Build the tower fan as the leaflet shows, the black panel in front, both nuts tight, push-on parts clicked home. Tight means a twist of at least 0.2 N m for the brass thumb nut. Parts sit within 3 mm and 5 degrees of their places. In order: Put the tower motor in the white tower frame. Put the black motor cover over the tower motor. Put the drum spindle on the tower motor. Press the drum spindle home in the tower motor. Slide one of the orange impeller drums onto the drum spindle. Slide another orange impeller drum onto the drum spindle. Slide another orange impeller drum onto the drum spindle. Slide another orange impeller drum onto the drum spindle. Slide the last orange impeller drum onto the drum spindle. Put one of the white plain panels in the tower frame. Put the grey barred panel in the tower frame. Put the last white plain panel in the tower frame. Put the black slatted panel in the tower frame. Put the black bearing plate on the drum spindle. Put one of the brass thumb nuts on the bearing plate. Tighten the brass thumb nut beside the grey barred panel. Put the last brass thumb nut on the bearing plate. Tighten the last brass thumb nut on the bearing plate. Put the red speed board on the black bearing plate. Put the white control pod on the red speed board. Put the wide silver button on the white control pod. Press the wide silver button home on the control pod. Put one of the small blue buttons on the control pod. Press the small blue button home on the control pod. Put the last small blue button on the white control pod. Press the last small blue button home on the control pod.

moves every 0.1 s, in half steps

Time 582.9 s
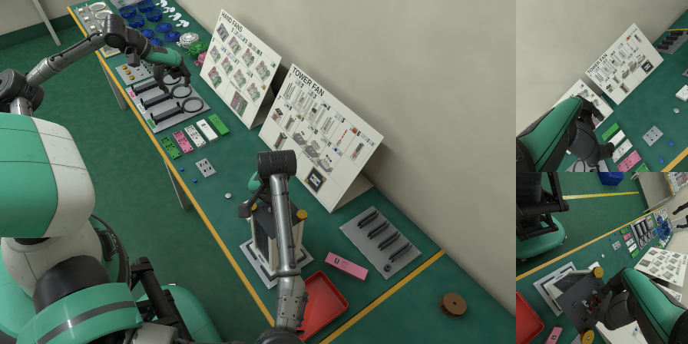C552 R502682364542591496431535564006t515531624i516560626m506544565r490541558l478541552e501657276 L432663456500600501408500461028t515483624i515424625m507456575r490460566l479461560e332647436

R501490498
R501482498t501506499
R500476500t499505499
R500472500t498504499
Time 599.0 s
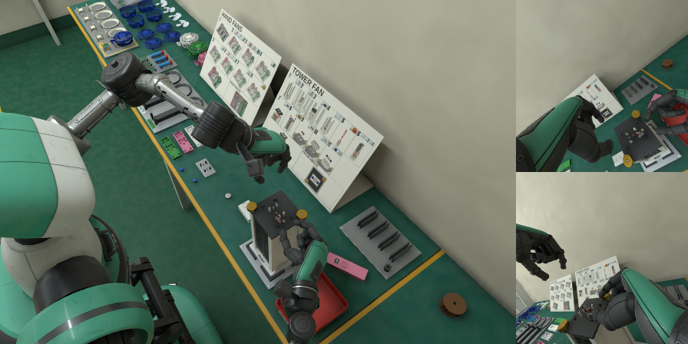C552 R510679346457529585583475550011t515528624i515565625m506543574r491540566l479539560e469665220 L499654367500600500416500446021t515478624i515428625m506457574r490460566l478461559e421624414

hold
hold
hold
hold
R493508510500498500500
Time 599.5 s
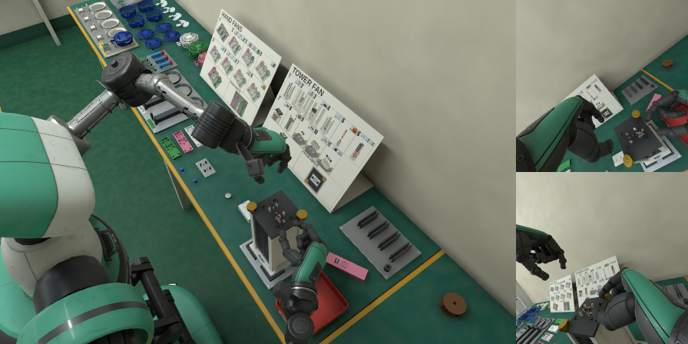C552 R510679346457529586583475550011t515528624i515565625m506543574r491540566l479539560e469665220 L499654367500600500416500446021t515478624i515428625m506457574r490460566l478461559e421624414

R488516523e509524513
R487516527500498500500e510532518
R488514526e507526514
R489510521e507516512
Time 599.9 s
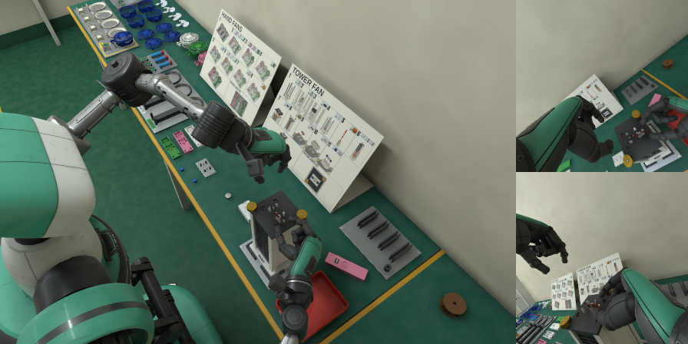C552 R507683351456529585582475551011t515528624i515565625m506543574r491540566l479539560e471671223 L499654367500600500416500446021t515478624i515428625m506457574r490460566l478461559e421624414

R489506517e506512509
R493502510
hold
hold
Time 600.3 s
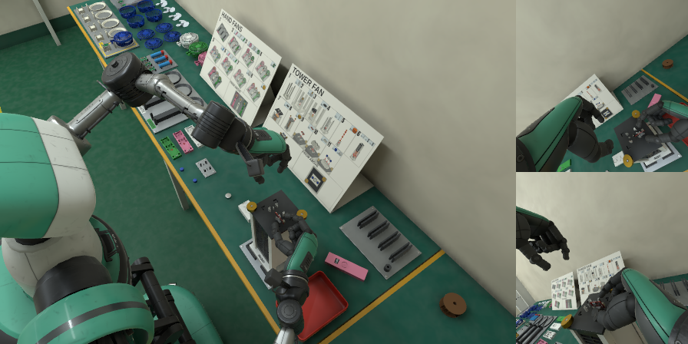C552 R506684353456529585582475551011t515528624i515565625m506543574r491540566l479539560e472672224 L499654367500600500416500446021t515478624i515428625m506457574r490460566l478461559e421624414

hold
R501500503t500503500i500498500
R500500504t500506500i500495500
hold
R499498502t500505500i501495500
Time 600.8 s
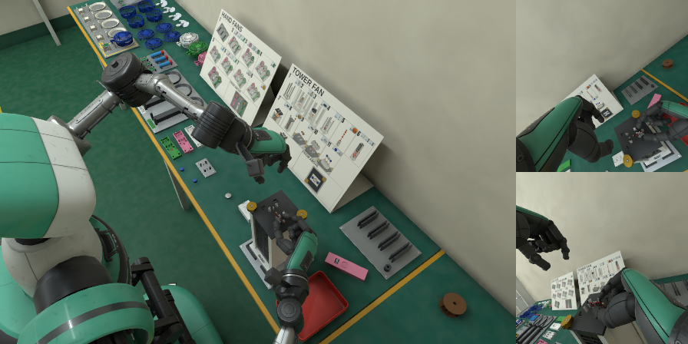C552 R506684354456529585582475551004t515533625i515561625m506543574r491540566l479539560e472672225 L499654367500600500416500446021t515478624i515428625m506457574r490460566l478461559e421624414

Rt500505500i501495500
Rt500505500i501495500
R500500500t499505500i500495500
Rt499505500i500495500
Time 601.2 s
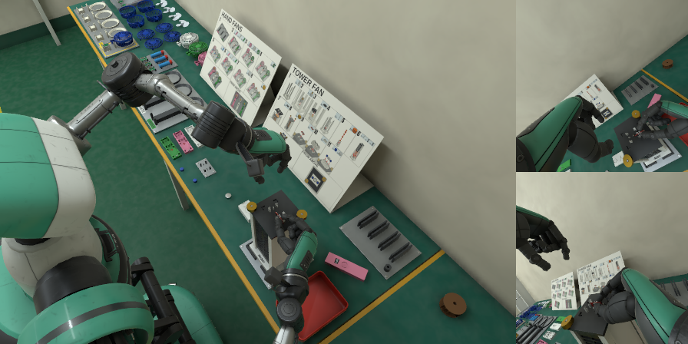C552 R506683354456529585582475551000t515539625i516555626m506543574r491540566l479539560e472672225 L499654367500600500416500446021t515478624i515428625m506457574r490460566l478461559e421624414

Rt500504500i500496500
Rt501505498i501495498m500500499r500500499l500500499
Rt501508496i501491496m500500497r500500497l500500497
Rt501509496i502491496
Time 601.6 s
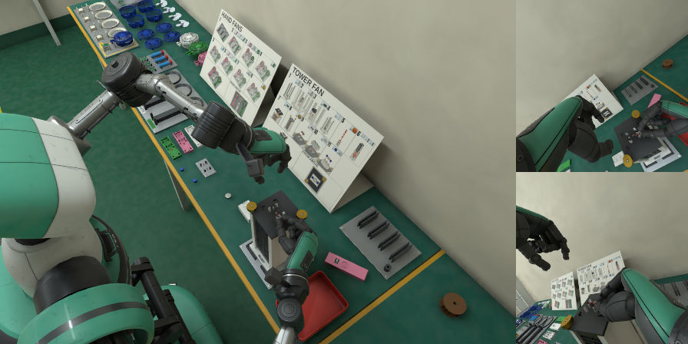C552 R506684354456529585582475551000t515540624i516553625m506543573r491540565l479539559e472672225 L499654367500600500416500446021t515478624i515428625m506457574r490460566l478461559e421624414

Rt501512496i502490496m500500497r500500497l501500497
Rt501511497i502490497m500500497r500500497l501501497
Rm500500497
Rm500500497r499500497l500500498
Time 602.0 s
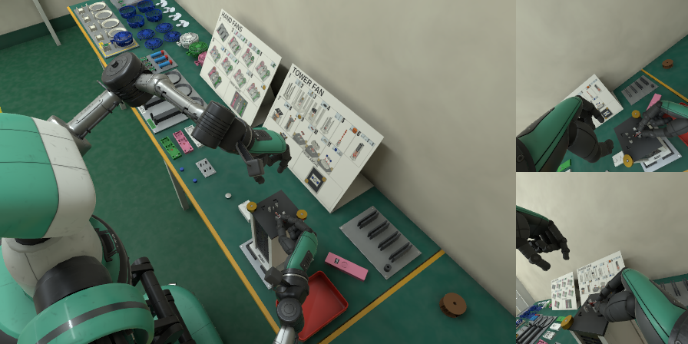C552 R506684354456529585582475551000t515541624i517553626m506544569r491540561l479540555e472672225 L499654367500600500416500446021t515478624i515428625m506457574r490460566l478461559e421624414

Ri501489496m500500497r499500497l500500498
hold
Rm500500497r500501498l500501498
Rt502511496r500501498
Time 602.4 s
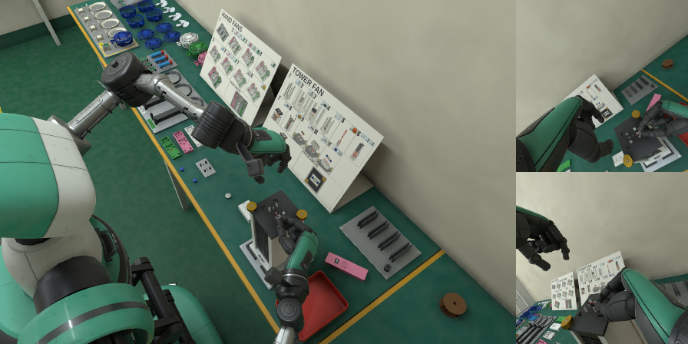C552 R506683354456529585582475551000t515541624i516553626m506544565r490540558l479540552e472672225 L499654367500600500416500446021t515478624i515428625m506457574r490460566l478461559e421624414

Rt503511496
hold
Rt503510497
Rt503510497
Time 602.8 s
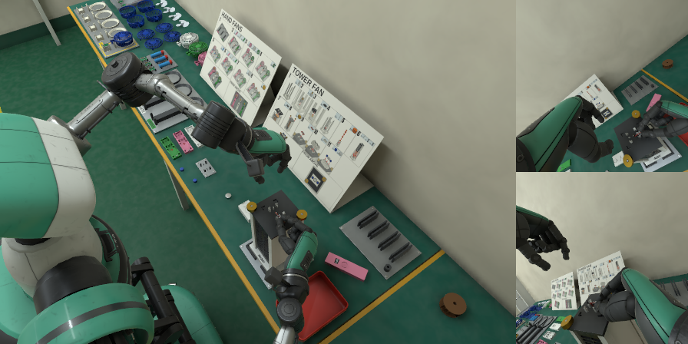C552 R506684354456529585582475551000t515541624i516553626m506544564r490541557l479540552e472672225 L499654367500600500416500446021t515478624i515428625m506457574r490460566l478461559e421624414

hold
hold
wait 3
R498490499
R497478498e499490497
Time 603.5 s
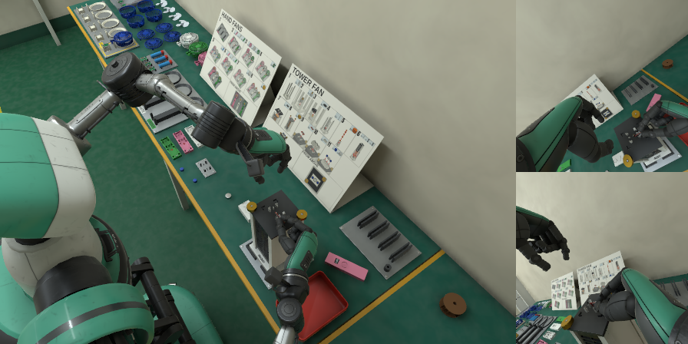C552 R506683354456529585582475551000t515541625i516553626m506544564r490541557l479540552e472672224 L499654367500600500416500446021t515478624i515428625m506457574r490460566l478461559e421624414

R497466498499500502500e500484496
R496460500497500505500
R498468503490498515500
R501480506485498526500e521446504
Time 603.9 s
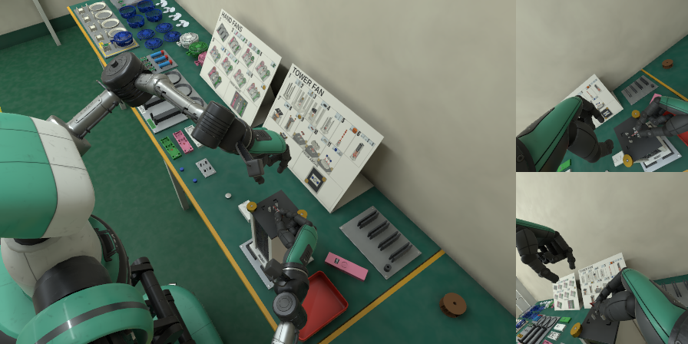C552 R505676354454529584583482552000t515541625i516553626m506544564r490541557l479540552e474664224 L499654367500600500416500446021t515478624i515428625m506457574r490460566l478461559e421624414

R504490505482500531500e516464505
R502496504479500532500
R504496505479500532500
R504498505479500532500
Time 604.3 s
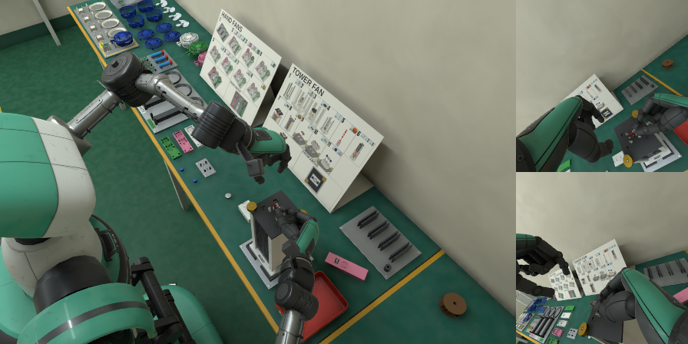C552 R505674355447530579584509553000t515541625i516552626m506544564r490541557l479540552e478659226 L499654367500600500416500446021t515478624i515428625m506457574r490460566l478461559e421624414

R501498506479500532500
R501498506479500532500
R503498507479500532500
R503498507479500532500
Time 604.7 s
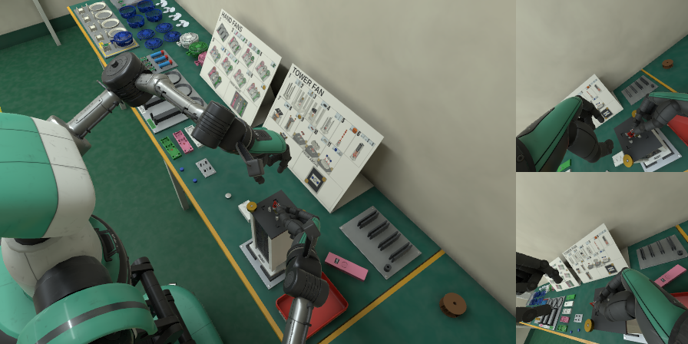C552 R506674356440528575579537549000t515541625i516552626m506544564r490541557l479540552e481662230 L499654367500600500416500446021t515478624i515428625m506457574r490460566l478461559e421624414

R501498506479498532500
R502498504479498532500
R502498504480500530500
R501498506480500530500
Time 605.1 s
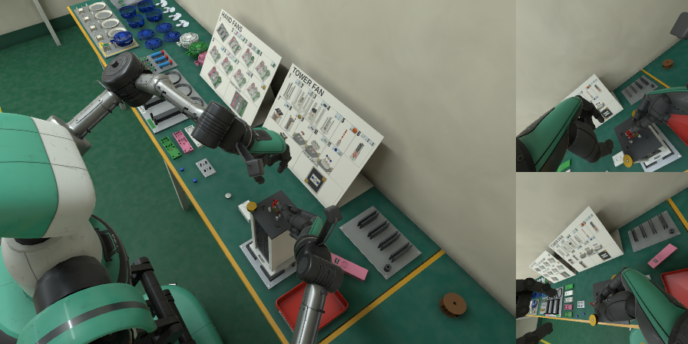C552 R506674357434524571567561542000t515541625i516552626m506544564r490541557l479540552e486665236 L499654367500600500416500446021t515478624i515428625m506457574r490460566l478461559e421624414

R501498506479498532500
R501498506479498532500
R501500506479500532500
R501500506479500532500
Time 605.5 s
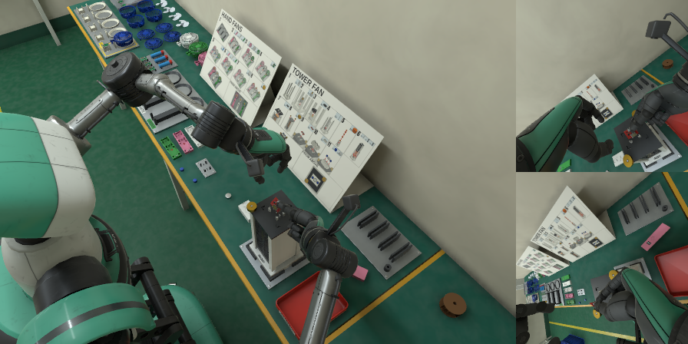C552 R506674358428518567549581531000t515541625i516552626m506544564r490541557l479540552e490667244 L499654367500600500416500446021t515478624i515428625m506457574r490460566l478461559e421624414

R501498506480498530500
R501498506480498530500
R501500506479500532500
R501500506479500532500
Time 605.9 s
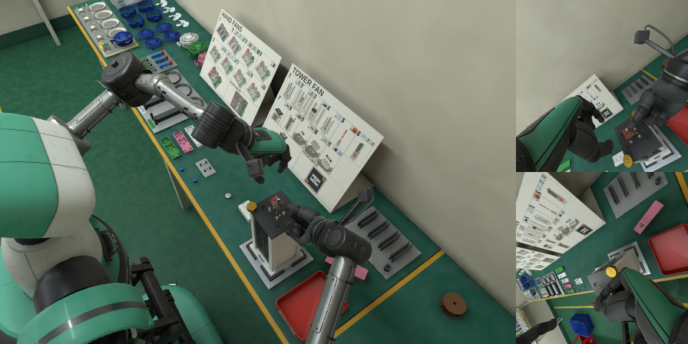C552 R507673359425510565528594518000t515541625i516552626m506544564r490541557l479540552e494668252 L499654367500600500416500446021t515478624i515428625m506457574r490460566l478461559e421624414

R501500506482500531500
R501500506482498531500
R502498504483498527500
R501498503485500524500
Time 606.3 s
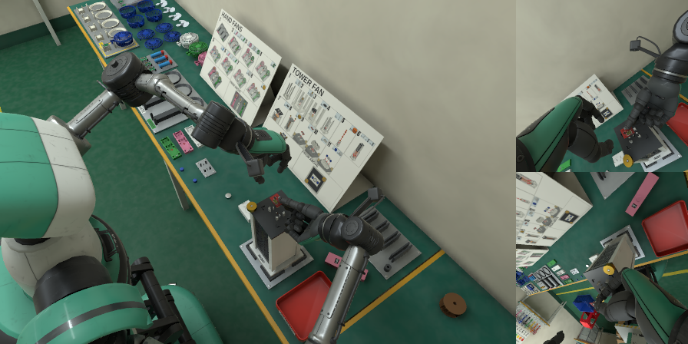C552 R507673360423502564506600504000t515541625i516552626m506544564r490541557l479540552e496668259 L499654367500600500416500446021t515478624i515428625m506457574r490460566l478461559e421624414

R499500502491500513500
R499500502
hold
hold
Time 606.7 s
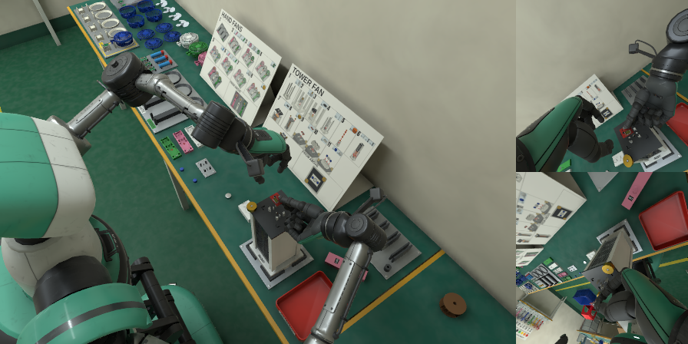C552 R507673360423500564500600500000t515541625i516552626m506544564r490541557l479540552e496668261 L499654367500600500416500446021t515478624i515428625m506457574r490460566l478461559e421624414

hold
L508518491500496500500t500499500i500501500
L514538483500494500500t501492499i501507499m500500498r500500498l500500499
L515546481500494500500t500498500i500502500m500499500r499500500l501500500e517512485
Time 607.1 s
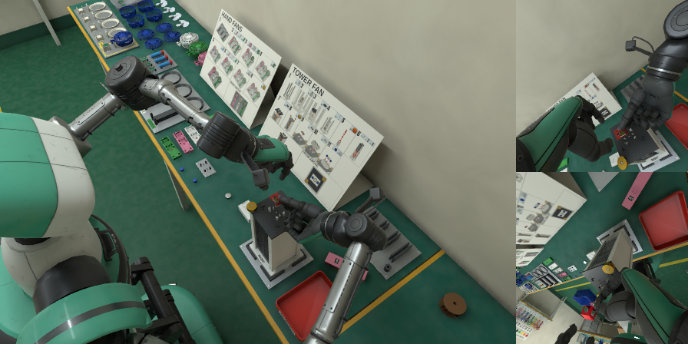C552 R507673360423500564500600501000t515541625i516552626m506544564r490541557l479540552e496668261 L501659365500600500418499443015t516474624i516431625m506457573r490460565l478461559e423626413

L513542484500494500500t500492499i500508499m500500498r500500498l501500499e512510489
L507536490t499504501i499497501m500500501r500500501l500500501e509510494
L502528497
L500514500
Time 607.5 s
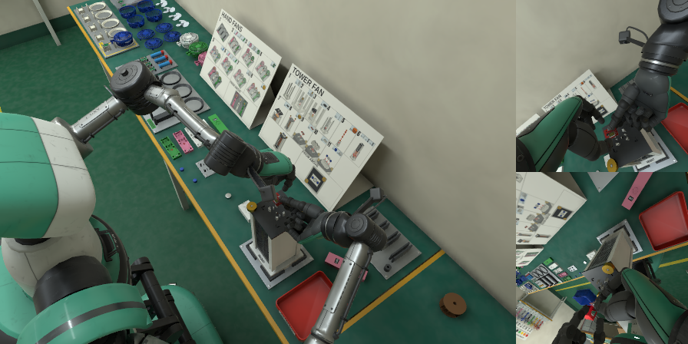C552 R507673360423500564500600501000t515541625i516552626m506544564r490541557l479540552e497668261 L502666363500600500419499442018t515476624i515430626m506457574r490460566l478461560e425628411

hold
L498500499
L498500499
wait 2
L497508501500498500500
L497518501501494498500
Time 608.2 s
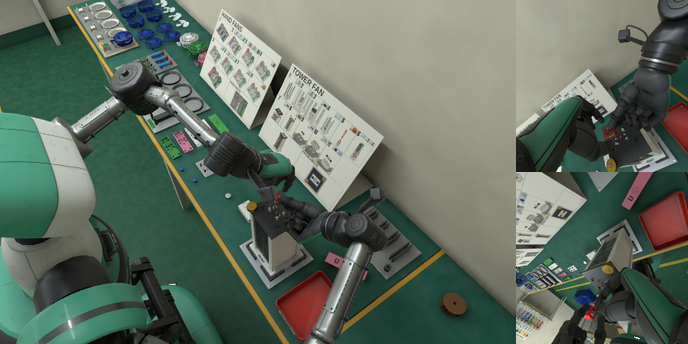C552 R507673360423500564500600501000t515541625i516552626m506544564r490541557l479540552e496668261 L502667363500600500419500441020t515477625i515429626m506457574r490460566l478461560e425628411

L497522501
L500520500
hold
hold
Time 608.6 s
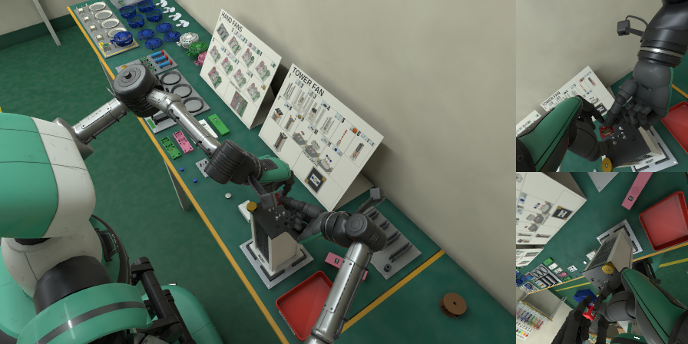C552 R507673360423500564500600501000t515541625i516552626m506544564r490541557l479540552e496669261 L502671363500600500420500440020t515477625i515429626m506457574r490460566l478461560e425630412

hold
L498500499t500496499i500504499
Lt501491498i501508498m500500498r500500498l501500498
Lt500497500i500502500m500499500r500499500l501500500
Lt500496500i500503500m500500499r500500499l500500499
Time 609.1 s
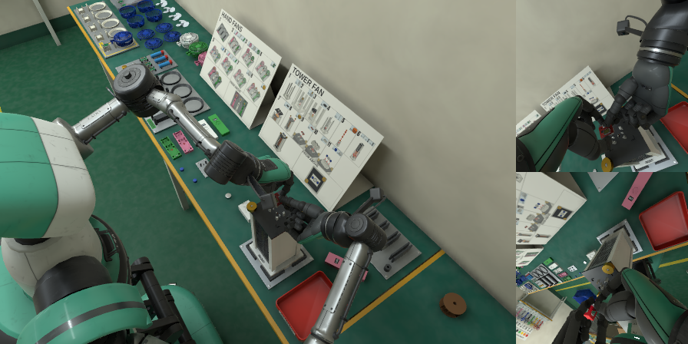C552 R507673360423500564500600501000t515541625i516552626m506544564r490541557l479540552e496668261 L502671363500600500420500440011t515471623i516434624m506457573r490460565l479461559e425630412

Lt500504501i500498501m500500501r500500501l500500501
Lm500500501
hold
Lt500501500
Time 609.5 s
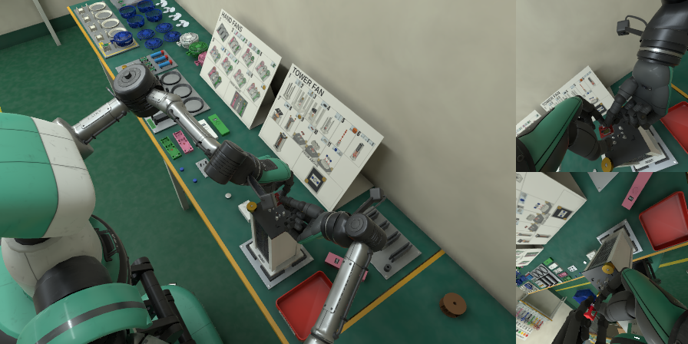C552 R507673360423500564500600501000t515541625i516552626m506544564r490541557l479540552e496668261 L502671363500600500420500440016t515475624i516432625m506456574r490460566l479461560e425630412

hold
Lt500495500i500505500
hold
Lt500495500i500505500
Lt500496500i500503500
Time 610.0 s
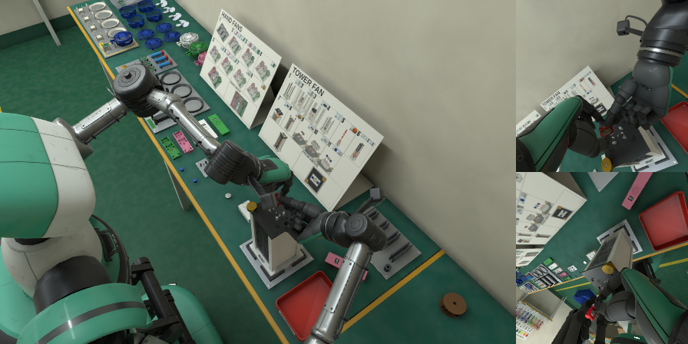C552 R507673360423500564500600501000t515541625i516552626m506544564r490541557l479540552e496668261 L502671363500600500420500440009t515470624i516436626m506456574r490460566l479461560e425630412

Lt500501500i500502500
Lt500496499i500506498r500500499l500500499
Lt500492498i501510497m500500497r500500497l500500497
Ll501500497
